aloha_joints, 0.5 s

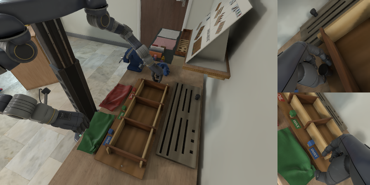R joints 88 78 -100 117 89 -49 -22, 393 -233 162, 4 4 -100, 67 74 5, 22, tips 15 21 124, 15 73 126, 6 43 74, -10 41 66, -22 39 59. L joints 93 54 -109 109 23 -60 50, 434 341 52, 1 0 -100, -95 -31 -1, 5, tips 1 -32 124, 29 -59 125, 7 -44 69, -9 -41 62, -22 -41 56. Torso joints 693. Base. Camera 774 -312 720, -41 54 -74, 79 62 1
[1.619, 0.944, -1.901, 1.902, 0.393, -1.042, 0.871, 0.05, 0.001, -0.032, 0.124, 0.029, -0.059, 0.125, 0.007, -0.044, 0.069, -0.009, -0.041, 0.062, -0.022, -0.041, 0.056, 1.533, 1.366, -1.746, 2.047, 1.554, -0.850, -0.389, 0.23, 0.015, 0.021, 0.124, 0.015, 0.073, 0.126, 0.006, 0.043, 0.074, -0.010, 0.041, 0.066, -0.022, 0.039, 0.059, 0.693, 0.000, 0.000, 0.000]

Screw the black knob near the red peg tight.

[1.620, 0.944, -1.902, 1.900, 0.391, -1.037, 0.870, 0.20, 0.013, -0.023, 0.124, 0.018, -0.071, 0.125, 0.007, -0.044, 0.069, -0.009, -0.040, 0.062, -0.022, -0.041, 0.055, 1.534, 1.366, -1.746, 2.048, 1.554, -0.850, -0.389, 0.24, 0.015, 0.021, 0.124, 0.015, 0.074, 0.126, 0.006, 0.043, 0.074, -0.010, 0.041, 0.066, -0.021, 0.039, 0.059, 0.693, 0.000, 0.000, 0.000]
